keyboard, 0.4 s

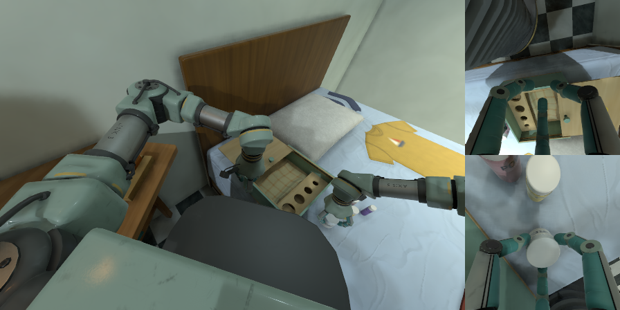R 410 662 211, 20 97 -12, -29 -6 -95, 48, tips 0 -30 146, 26 15 146, -31 18 146. L 54 491 283, 0 100 0, -85 0 52, 30, tips 0 23 147, 20 -12 147, -20 -11 147. Base. Camera 1209, 0 77 64, 100 0 0

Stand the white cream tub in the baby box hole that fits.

R> a1 r72 x15
